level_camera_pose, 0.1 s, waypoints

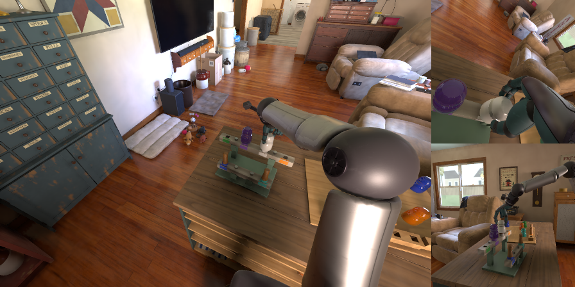R 240 508 573, -1 100 0, 68 1 73, 50, tips 16 14 125, 24 79 126, 6 79 126, -10 42 59, -21 40 54. Base. Camera 735, 0 69 73, 100 0 0
R560627393499600500568501573050t500500500i500500500m500500500r500500500l500500500 B500500500

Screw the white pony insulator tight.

R560627393498600501518499598049i501499500r500497504l500500502
